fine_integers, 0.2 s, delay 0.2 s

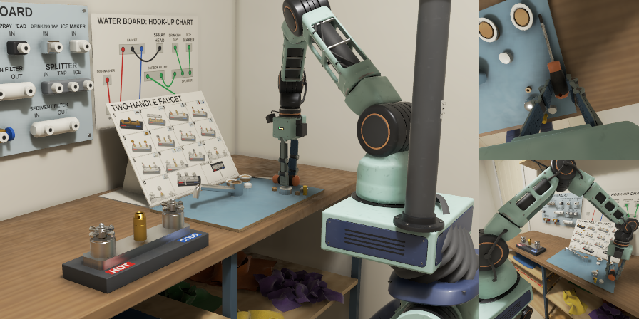R 462 -340 34, 0 0 -100, -1 -100 0, 33. Base. Camera -403 1182 467, 55 -81 -21, -82 -57 1
46156,-33971,3393,31384,-179,-5,3292,0,0,0

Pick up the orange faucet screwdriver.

46158,-33963,4145,31382,-188,3,0,-14,-15,0
